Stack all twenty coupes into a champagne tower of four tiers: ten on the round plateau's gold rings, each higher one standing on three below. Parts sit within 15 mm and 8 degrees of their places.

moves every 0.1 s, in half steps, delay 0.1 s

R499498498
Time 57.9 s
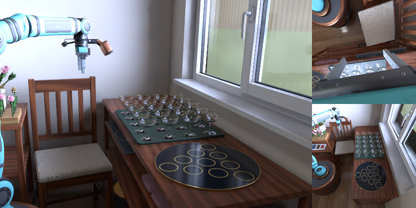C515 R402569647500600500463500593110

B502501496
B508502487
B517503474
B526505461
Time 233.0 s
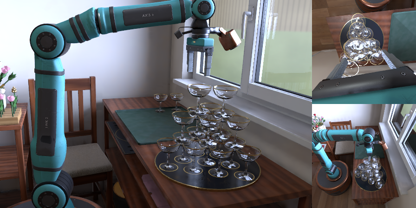C515 R539549532501600500454500589110

R478526627500490500500
R478528629500488500500
R478532627502488501500
R478534627502488501500
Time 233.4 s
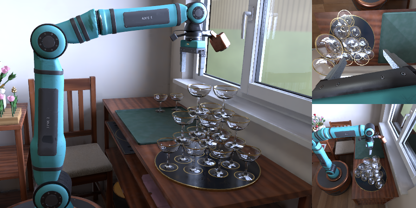C515 R535554555500600499449501586110

R477536624502488501500
R477536624502488501500
R477538624502486501500
R479538625502486501500
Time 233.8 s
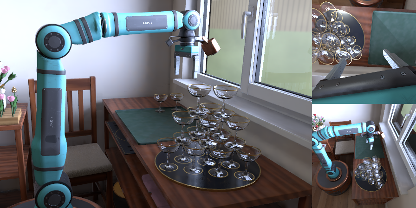C515 R532561577500600499442501581110

R479540625502486501500
R479540623502486501500
R479538623502486499500
R479540623502486499500
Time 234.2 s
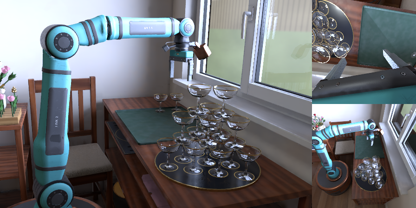C515 R529567597500600499436501577110

R479540625502486501500
R479542625502486501500
R479542625500486500500
R479542623502486501500
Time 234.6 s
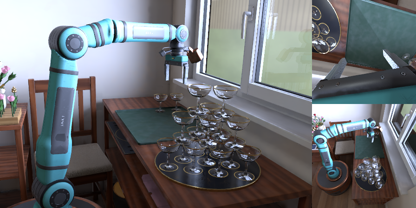C515 R525576622500600499429500570110

R478540623502486501500
R480542621502486501500
R478542623500486500500
R478542623500486500500
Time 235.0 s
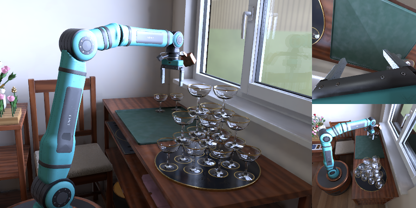C515 R521584645500600499423500563110

R478542623502486501500
R480542621502486501500
R480542621502488501500
R478542623502488499500
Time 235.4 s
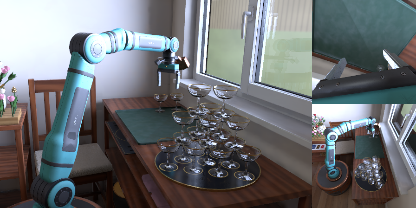C515 R518592667500600499417500556110

R478542623502490499500
R478542621502490501500
R480542621500490500500
R479542619500490500500
